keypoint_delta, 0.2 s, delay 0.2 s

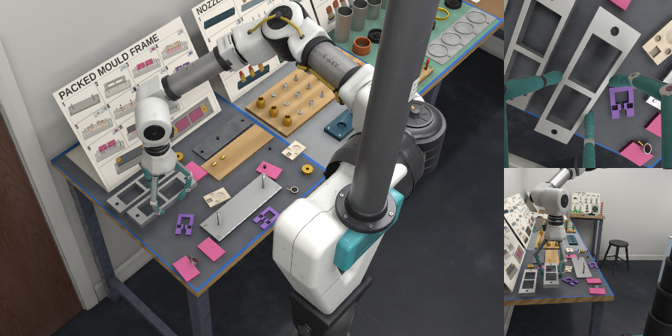R -212 1335 982, 0 100 0, 72 0 -69, 63, tips 0 -44 199, 29 19 199, -29 19 199. Base. Camera 2182, 0 78 63, 100 -1 0

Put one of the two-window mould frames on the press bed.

R568444500513501490492500510t500518497i496487498m504487498 B500500500
